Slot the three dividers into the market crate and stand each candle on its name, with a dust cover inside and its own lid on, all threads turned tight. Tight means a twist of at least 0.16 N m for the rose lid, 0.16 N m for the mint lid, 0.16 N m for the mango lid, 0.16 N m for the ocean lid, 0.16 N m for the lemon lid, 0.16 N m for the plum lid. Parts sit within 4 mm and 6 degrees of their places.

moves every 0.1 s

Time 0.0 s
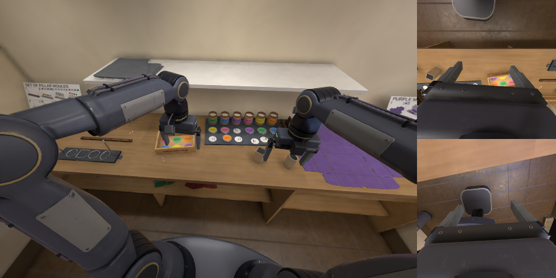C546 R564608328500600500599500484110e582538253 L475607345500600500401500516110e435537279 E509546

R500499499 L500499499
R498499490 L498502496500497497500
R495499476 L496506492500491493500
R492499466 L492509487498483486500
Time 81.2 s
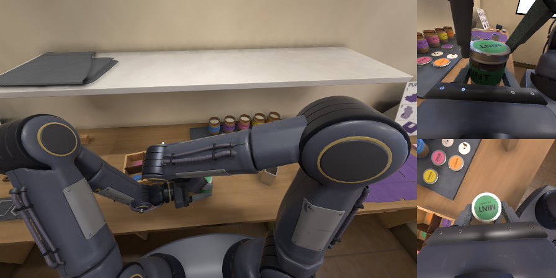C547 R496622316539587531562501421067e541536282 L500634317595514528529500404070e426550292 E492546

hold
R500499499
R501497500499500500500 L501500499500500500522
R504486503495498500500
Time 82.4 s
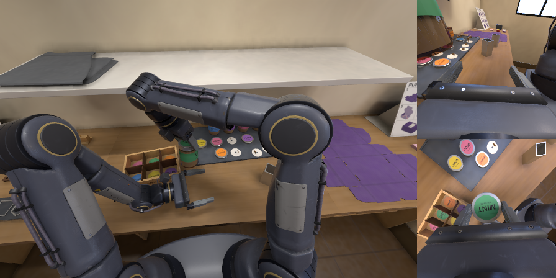C547 R480602340531594516580484442067e534542295 L500634317595514529529500404110e426550292 E492546

R459516540513489503500
R459519538514490503500
R456519537513489503500
R453516532511489502500
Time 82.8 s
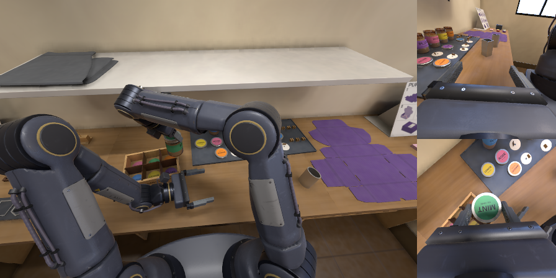C547 R462610357523590536589496454067e521548301 L500634317595514529529500404110e426550291 E492546

R450514523509489501500
R446513510505489501500
R445513498502490501500
R452513490503492501500
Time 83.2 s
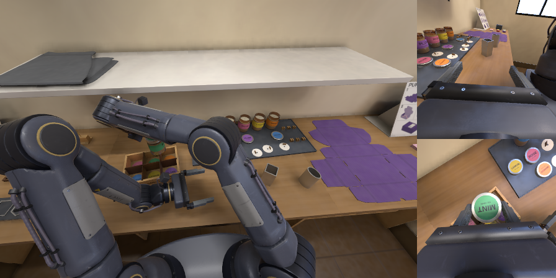C547 R440616360517588544594499467067e504559303 L500634317595514529529500404110e426550291 E492546

R463512487504494501500
R480509491503496500500
R493506496
hold
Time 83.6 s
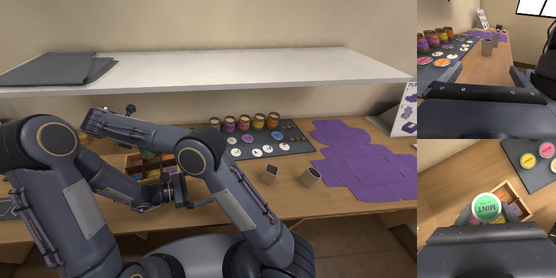C547 R432621357515587548596499471067e496564300 L500634317595514528529500404110e426550291 E492546

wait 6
R502498499
hold
hold
hold
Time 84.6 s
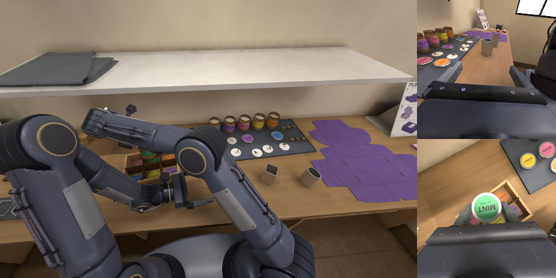C547 R432621357515587548596500471067e497564301 L500634317595514528529500404110e426550292 E492546

R502502500
R502509501
R502522501e500506508
R501532500
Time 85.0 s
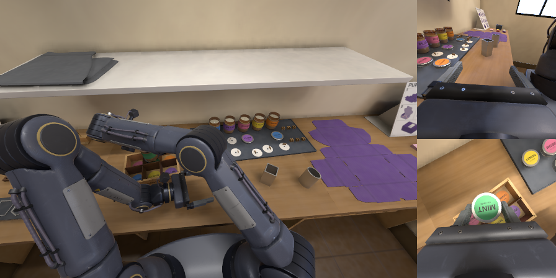C547 R433628358515587548596499471067e497565302 L500634317595514528529500404110e426550292 E492546

R501532499
R501525499
R501514499
R501507499
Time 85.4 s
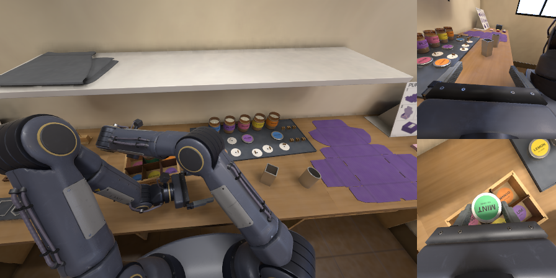C547 R433637358515587548596500471067e496568304 L500634317595514528529500404110e426550292 E492546

R501502499
hold
hold
R501500499500500500512
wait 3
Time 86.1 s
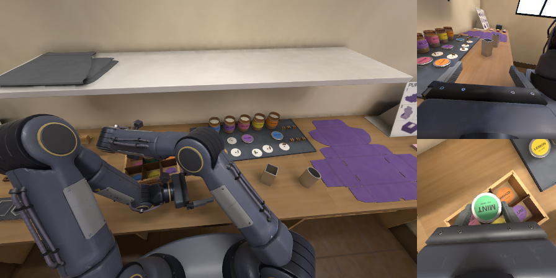C547 R433638358515587548596500471071e495568304 L500634317595514528529500404110e426550292 E492546

hold
hold
R501497499
R501493499
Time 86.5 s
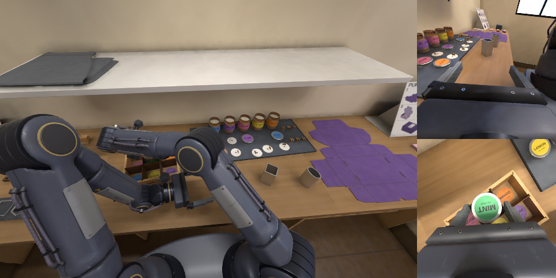C547 R433637358515587548596500471079e495568304 L500634317595514528529500404110e426550292 E492546

R501488499
R501484499
R506483505500499500500
R513484515499497500500
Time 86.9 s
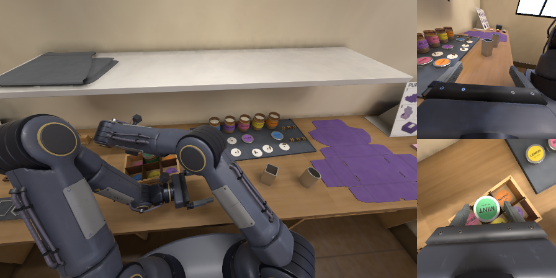C547 R434631360514587548596499472079e497566303 L500634317595514528529500404110e426550292 E492546

R523490526498493500500
R529496533497490500500
R533502537496488499500
R534505540496487499500
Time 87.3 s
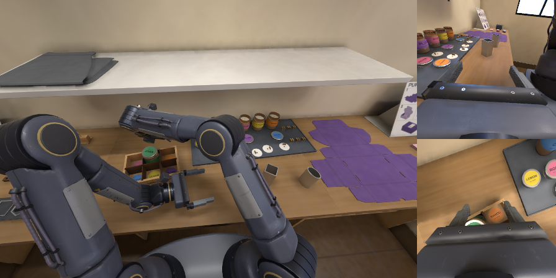C547 R446631374508589545599497487079e507563310 L500634317595514528529500404110e426550292 E492546

R535507541497486499500
R536508542498486500500
R535508541498486500500e532510524
R534508541499486500500
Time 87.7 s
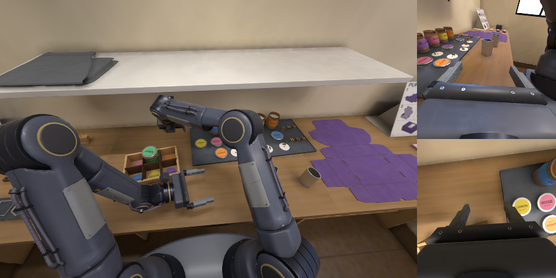C547 R460634392500590543600497508079e520565320 L500634317595514528529500404110e426550292 E492546

R533508541499486499500
R531506538498487499500
R534503539498486500500
R536500536498486500500
